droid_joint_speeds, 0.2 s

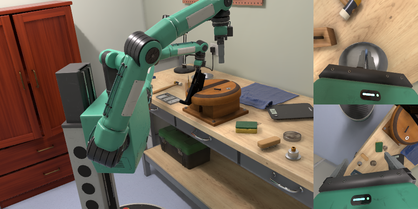R joints 155 -4 -127 57 -18 104 -133, 499 48 1207, 0 0 -100, 0 100 0, 110. L joints 7 110 -24 59 108 -94 -45, 316 877 863, -20 3 -98, 13 99 0, 5. Torso joints 394. Camera 521 -1220 1536, -22 90 -38, 98 19 -11

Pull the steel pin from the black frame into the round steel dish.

[0.00, 0.00, 0.00, 0.00, 0.00, 0.00, 0.00, 0.00, 0.07, -0.03, -0.09, 0.06, -0.04, 0.07, 0.04, 1.00, 0.000]
